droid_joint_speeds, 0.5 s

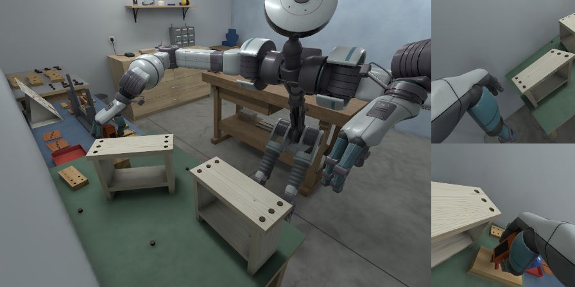R joints 118 80 -92 114 52 -67 60, 707 -488 164, 4 -8 -100, 95 -30 7, 37, tips 8 31 151, 31 84 154, 8 92 155. L joints 127 84 -76 131 86 -75 34, 565 339 334, 0 -1 -100, -97 25 0, 100, tips 21 3 153, 30 -118 155, 6 -118 154. Torso joints 421. Base. Camera 1047 360 646, -65 -54 -53, -64 77 0

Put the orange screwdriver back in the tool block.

[0.01, 0.00, 0.01, 0.00, 0.01, -0.01, -0.01, 0.63, -0.003, -0.021, 0.002, 0.000, 0.015, 0.001, 0.000, 0.015, 0.002, 0.00, 0.00, 0.00, 0.00, 0.00, 0.00, 0.00, 0.16, 0.000, 0.000, 0.000, 0.000, 0.000, 0.000, 0.000, 0.000, 0.000, 0.000, 0.000, 0.000, 0.000]
